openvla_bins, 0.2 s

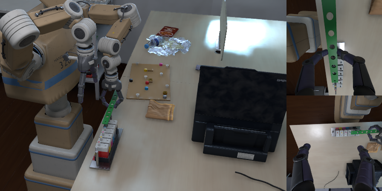R -205 -25 1328, -2 84 55, 25 -53 81, 126, tips 0 -74 146, 0 74 147. L -147 46 1685, -2 84 55, 99 10 -12, 20, tips 0 14 145, 0 -22 146. Base. Camera 1094, 2 -84 -55

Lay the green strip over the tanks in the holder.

129 125 130 127 128 128 255 128 128 128 128 128 128 128 126 130 127 128 128 10 128 128 128 128 128 128 129 116 128
